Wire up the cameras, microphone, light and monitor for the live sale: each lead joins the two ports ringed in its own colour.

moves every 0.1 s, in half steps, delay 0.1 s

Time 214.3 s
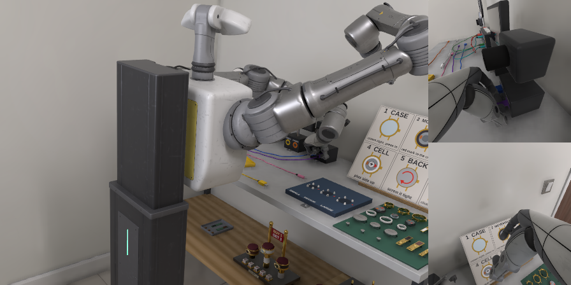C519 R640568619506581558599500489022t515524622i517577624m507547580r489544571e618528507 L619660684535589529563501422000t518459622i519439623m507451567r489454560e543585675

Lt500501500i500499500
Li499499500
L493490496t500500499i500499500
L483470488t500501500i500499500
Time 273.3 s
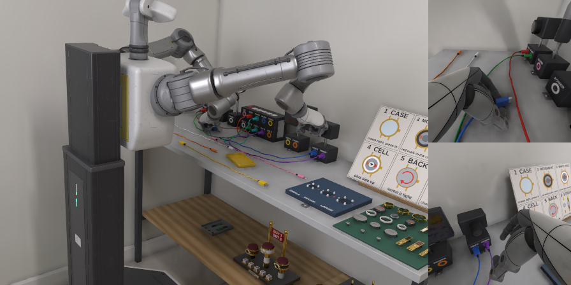C519 R602631669506581558599500489022t515524622i517577624m507547580r489544571e572548567 L513666775535581547581499441007t517466622i519433624m507453580r489456571e467565763

hold
Li499500499
Lt500499500i499502499
Lt500496500i500505500
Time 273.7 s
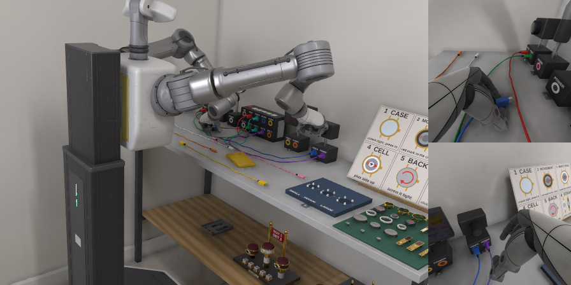C519 R602631669506581558599500489022t515524622i517577624m507547580r489544571e572548567 L513666775535581547581500441006t517466622i518433623m507453580r489456571e467565763

Lt501496500
Lt501496500i501505500
Lt501496500i501505500
Lt500499500i500502499
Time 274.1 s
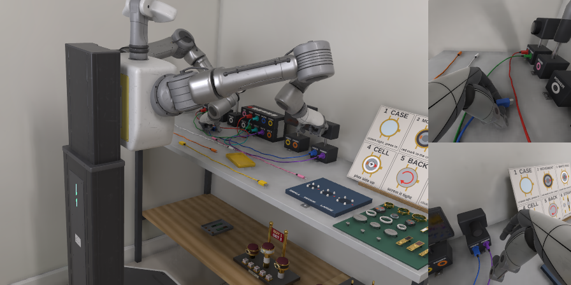C519 R602631669506581558599500489022t515524622i517577624m507547580r489544571e572548567 L513666775535581547581500441000t518462622i519438624m507453580r489456571e467565763

Lt501494498i501506497m500500498r500500498
Lt501491497i501509496m500500496r500500497
L498498499t501494499i501506498r500500497
L498492499m500500497r500500497
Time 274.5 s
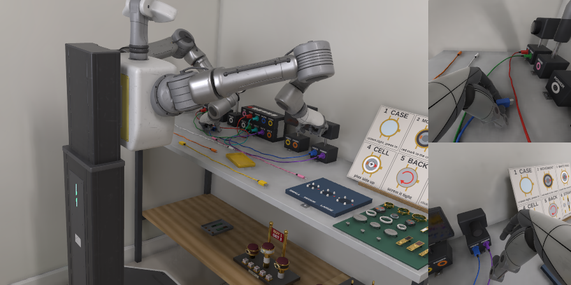C519 R602631669506581558599500489022t515524622i517577624m507547580r489544571e572548567 L513666775535581547581500441000t518461622i519439624m507453576r489456568e467565763

L498484499m500500497r500500497
L497478501m500500497r500500497
L496476501m500500497r500500497
L496474499m500500497r500499497
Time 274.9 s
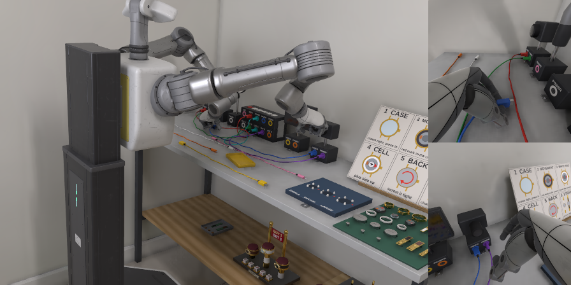C519 R602631669506581558599500489022t515524622i517577624m507547580r489544571e572548567 L513663775535581547581500441000t518461623i519439624m507453573r489456565e466562763

L498472499
L498480499m500499498
Lr500499499
hold
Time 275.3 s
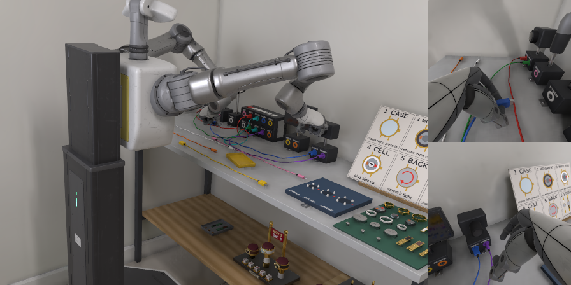C519 R602631669506581558599500489022t515524622i517577624m507547580r489544571e572548567 L513659775535581547581500441000t518461623i519439624m507452570r489455562e465559763

hold
L498512499
L498526499
L497532501502500501500
L499526502
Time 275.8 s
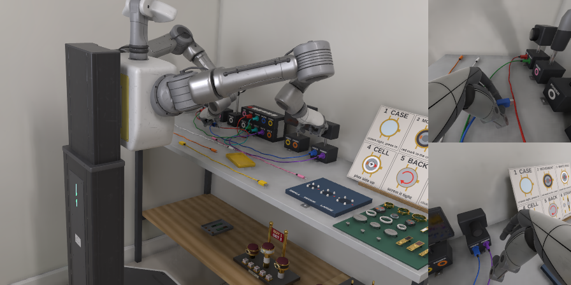C519 R602631669506581558599500489022t515524622i517577624m507547580r489544571e572548567 L513663775535581547581500441000t518461623i519439624m507452570r489455562e467563763

L498516499
hold
R496498499
hold
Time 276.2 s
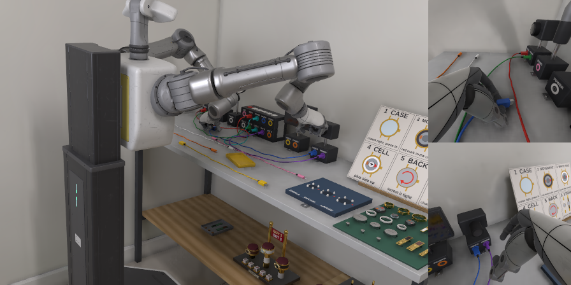C519 R602631669506581558599500489022t515524622i517577624m507547580r489544571e572548567 L513666775534581547581500441000t518461623i519439624m507452570r489455562e467565763

Lt500496498i500504498
Lt500499499i500501499
Lt500501500i500499500
hold
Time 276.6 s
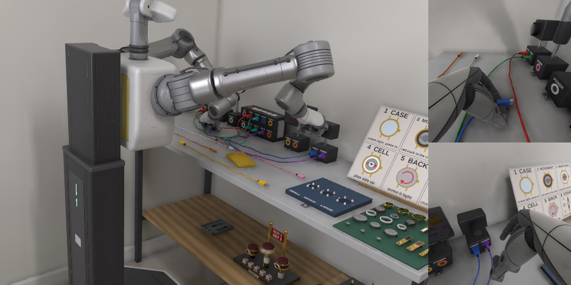C519 R602631669506581558599500489022t515524622i517577624m507547580r489544571e572548567 L513666775534581547581500441001t518462622i519438624m507452570r489455562e467565763

Lt500501500i500499500
Lt500501500i500499500
Lt500503500i500497500
Lt499506500i499494500m500501503r500501503
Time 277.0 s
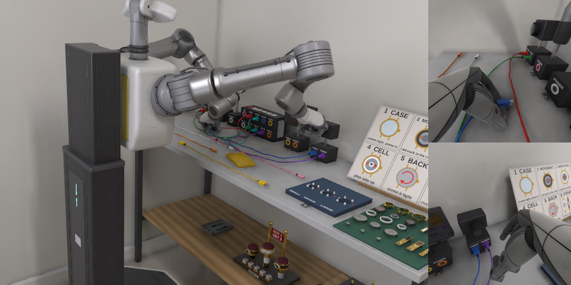C519 R602631669506581558599500489022t515524622i517577624m507547580r489544571e572548567 L513665775534581547581500441003t517463623i519436624m507452570r489455562e467565763

Lt499508500i499491500m500501506r500501505
Lt499510499i499490499m500500507r500501506
Lt499510499i499490499m500500506r500501505
Lt499507500m500500504r500501504
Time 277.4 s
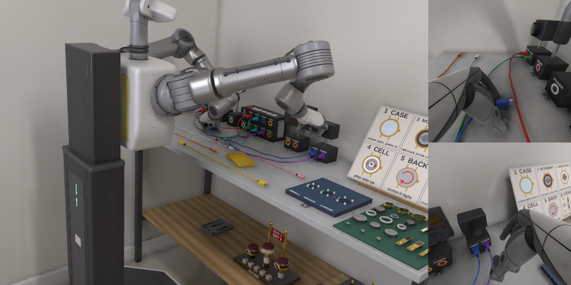C519 R602631669506581558599500489022t515524622i517577624m507547580r489544571e572548567 L513665775534581547581500441018t516473622i518426624m507453577r489456568e467565763

Li499496500
Lm500500501
Lr500500501
Lm500500501
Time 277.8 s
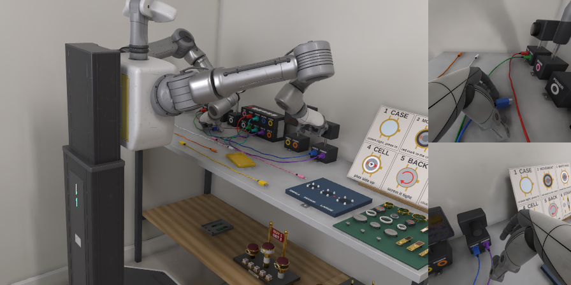C519 R602631669506581558599500489022t515524622i517577624m507547580r489544571e572548567 L513665775534581547581500441025t515478622i517420623m507453580r489457571e467565763

hold
hold
L497496501
L498484499
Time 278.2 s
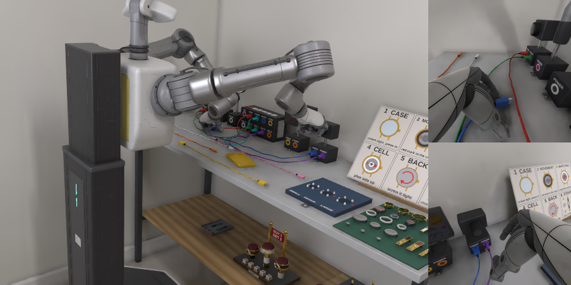C519 R602631669506581558599500489022t515524622i517577624m507547580r489544571e572548567 L513665775534581547581500441025t515478622i517420623m507453580r489457571e467564763

L495472496
L487466483
L476466471
L470472463
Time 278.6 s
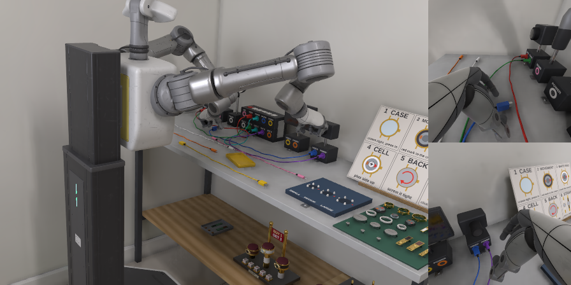C519 R602631669506581558599500489022t515524622i517577624m507547580r489544571e572548567 L510659772535581547580500441025t515478622i517420623m507453580r489457571e465560763

L472480465
L482490479
hold
L498500499
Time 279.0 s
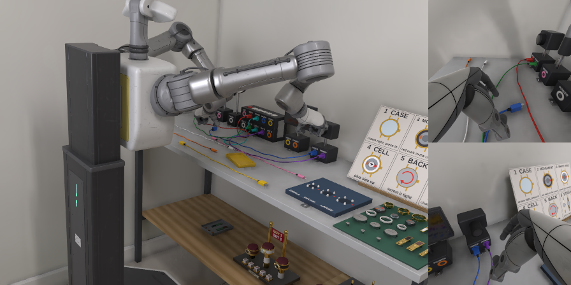C519 R602631669506581558599500489022t515524622i517577624m507547580r489544571e572548567 L507657767535581547580500441025t515478622i517420623m507453580r489457571e465558763

hold
Lt500498500i500502500
L501500504497500497500t501495500i501505500
L501502511496498494500t501492500i501508500
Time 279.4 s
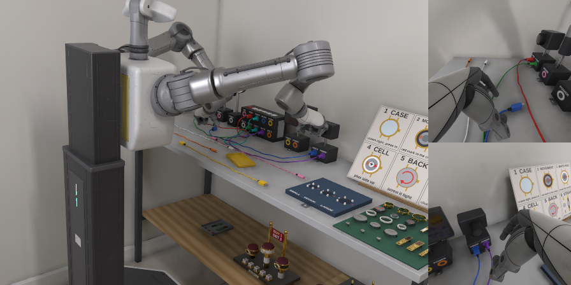C519 R602631669506581558599500489022t515524622i517577624m507547580r489544571e572548567 L507657768535581546581499441020t515475622i517424623m507453580r489457571e464558763

L501502515494498494500t502490500i501510500
L501502517494500492500t500498499i500502499m500500499
L501502517494500492500t501494498i501506498m500500497r500500498e485494507
L501502515494500492500t500498500i500502500m499500500r500499500e485496507
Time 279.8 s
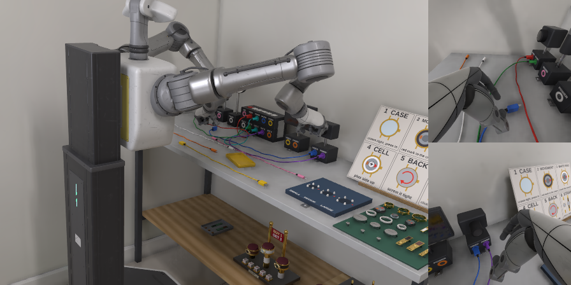C519 R602631669506581558599500489022t515524622i517577624m507547580r489544571e572548567 L508658771539581544581493442011t516469621i518430623m507453579r489457571e461557765

L501500515494500492500t500499500i500501500m500500501r500500501
L501502515494500492500t500496499i501504499m500500499r500500499
L501502515494500492500t500499501i500501501m500500501r500501500
L501502515494500494500t500497500i500502500m500500501r500500499
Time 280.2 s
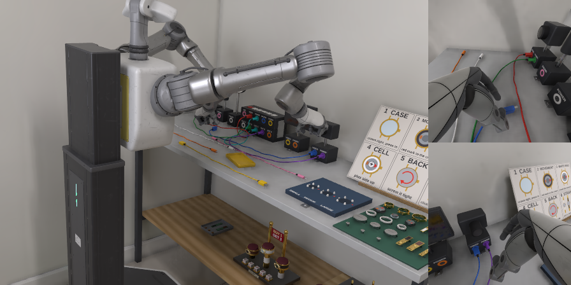C519 R602631669506581558599500489022t515524622i517577624m507547580r489544571e572548567 L509658774544580540580486442005t517465621i519434622m507453579r489457570e457557767

L501502515494500494500t500501501i500499501r500500501
L501502515496500492500
L500506513496500492500i500500501
L501512509496500494500
